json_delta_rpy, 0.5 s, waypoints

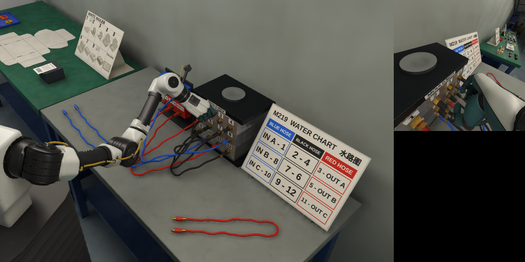R 622 -466 1079, 42 -8 -90, -20 -98 0, 14, tips 18 26 107, 18 68 107, 7 43 74, -10 40 66, -21 39 59. Base. Camera -554 -851 2010, 73 26 -64, 34 -94 1

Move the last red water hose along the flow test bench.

{"arm": {"position": {"x": -19.5, "y": -33.8, "z": 18.2}, "rotation": {"roll": 0.4, "pitch": 2.8, "yaw": 11.9}, "thumb": {"thumb_x": 0.0, "thumb_y": 0.1, "thumb_z": 0.0}, "index": {"index_x": 0.0, "index_y": -0.1, "index_z": 0.1}, "middle": {"middle_x": 0.0, "middle_y": 0.0, "middle_z": 0.1}, "ring": {"ring_x": 0.0, "ring_y": 0.0, "ring_z": 0.6}, "little": {"little_x": 0.1, "little_y": -0.8, "little_z": -0.8}}, "base": {"forward": 0.2, "left": 0.0, "turn_left": 0.0}}
